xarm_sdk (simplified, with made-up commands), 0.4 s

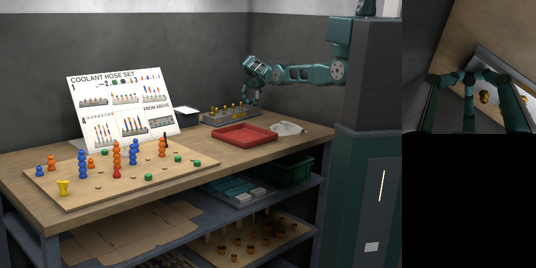R 764 96 62, 29 -3 -96, -54 82 -19, 21, tips 0 -18 151, 16 10 151, -17 10 152. Base. Camera -1182 781 548, 93 -20 -31, -21 -98 2
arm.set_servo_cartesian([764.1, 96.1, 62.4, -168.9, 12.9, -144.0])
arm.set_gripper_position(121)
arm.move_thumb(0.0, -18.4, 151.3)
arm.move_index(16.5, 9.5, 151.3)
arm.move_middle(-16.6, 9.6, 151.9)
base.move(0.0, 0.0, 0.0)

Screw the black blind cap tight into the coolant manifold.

arm.set_servo_cartesian([765.2, 95.8, 64.3, -168.7, 13.0, -143.9])
arm.set_gripper_position(37)
arm.move_thumb(0.0, 6.9, 136.8)
arm.move_index(-15.6, -8.5, 128.3)
arm.move_middle(16.5, -9.9, 126.4)
base.move(0.1, 0.0, 0.0)
